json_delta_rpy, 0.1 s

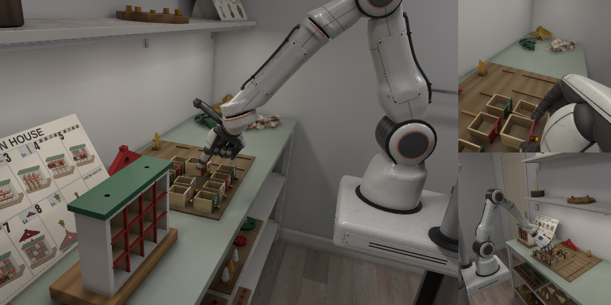R 617 -37 960, 46 1 -89, 2 -100 0, 25, tips 21 33 176, 21 97 178, 9 61 95, -14 58 85, -30 58 76. Base. Camera 232 948 1427, 27 -88 -38, -94 -32 7

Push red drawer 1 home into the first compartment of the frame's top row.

{"arm": {"position": {"x": -6.1, "y": 16.4, "z": 8.7}, "grip": 0.07, "middle": {"middle_x": 0.0, "middle_y": 0.2, "middle_z": -2.3}, "ring": {"ring_x": -0.9, "ring_y": 0.6, "ring_z": -2.3}, "little": {"little_x": -0.5, "little_y": 0.8, "little_z": -1.9}}}
